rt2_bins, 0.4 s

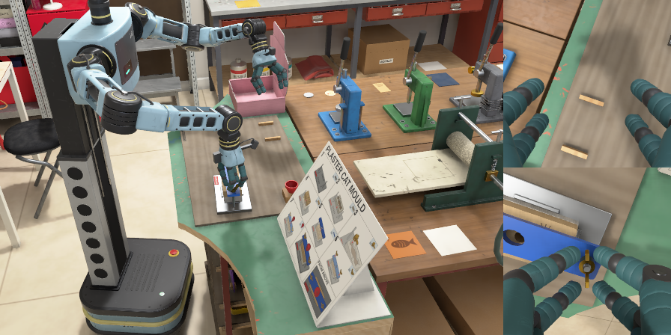R 488 -302 963, 3 0 -100, 53 -85 2, 10, tips 19 -13 131, 19 13 131, -19 13 131, -19 -13 131. L 584 145 1068, 32 -48 -82, -83 -56 0, 75, tips 19 46 131, 19 -45 131, -19 -45 131, -19 45 131. Base. Camera 673 -1583 1903, -8 82 -57, 100 8 -2

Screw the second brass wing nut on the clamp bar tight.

0 130 143 136 169 62 81 255 128 133 128 128 123 128 128 124 128 128 133 128 128 128 128 128 128 128 84 128 128 128 128 128 128 128 128 128 128 128 128 128 128 128
